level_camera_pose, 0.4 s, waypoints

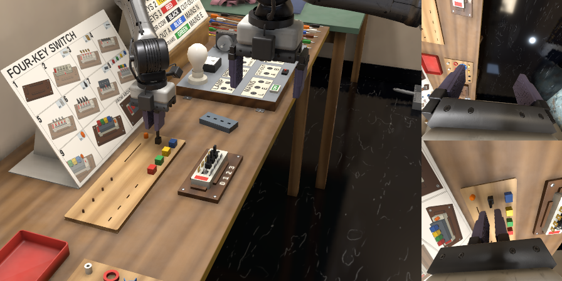R -135 651 1129, 0 100 0, 94 0 -34, 14. L 93 387 803, 0 100 0, 94 0 -34, 94. Base. Camera 1528, 0 53 85, 100 0 0
R466663532500600500594500466014 L523597451500600500594500466094 B500500500

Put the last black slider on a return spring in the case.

R467671532
